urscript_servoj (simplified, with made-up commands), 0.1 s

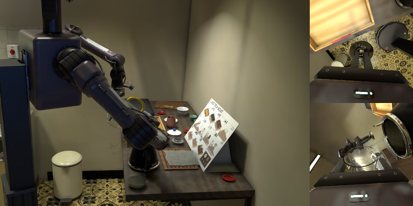R joints 35 47 -74 89 -6 49 -22, 458 -12 1094, 10 99 7, -43 11 -90, 84. L joints 103 52 -127 97 -63 5 -99, 480 301 1051, 0 0 -100, -80 -60 0, 13. Torso joints 928. Base. Camera -252 -1192 1640, 53 79 -31, 84 -54 6
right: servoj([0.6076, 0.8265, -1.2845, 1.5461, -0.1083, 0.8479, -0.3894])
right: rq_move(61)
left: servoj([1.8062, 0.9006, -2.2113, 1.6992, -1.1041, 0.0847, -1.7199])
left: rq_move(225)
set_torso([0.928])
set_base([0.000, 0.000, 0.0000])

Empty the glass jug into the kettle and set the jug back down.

right: servoj([0.6507, 0.8607, -1.3625, 1.5987, -0.0715, 0.8080, -0.6207])
right: rq_move(84)
left: servoj([1.8067, 0.9014, -2.2112, 1.7005, -1.1043, 0.0842, -1.7196])
left: rq_move(255)
set_base([0.000, 0.000, -0.0004])
